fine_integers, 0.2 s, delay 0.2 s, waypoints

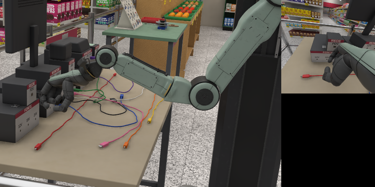R 212 -684 96, 42 -20 -88, -38 -93 3, 9, tips 22 37 129, 24 76 131, 8 52 89, -14 49 79. Base. Camera 1489 -181 574, -95 -15 -28, -18 98 7
21205,-68386,9632,28837,-5539,7051,856,2238,3662,12892,2366,7638,13084,796,5218,8936,-1351,4871,7924,0,0,0

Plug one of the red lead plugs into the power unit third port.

26200,-68696,6464,29981,-1756,7500,837,2244,3672,12892,2327,7681,13058,793,5223,8879,-1349,4871,7935,8,0,0
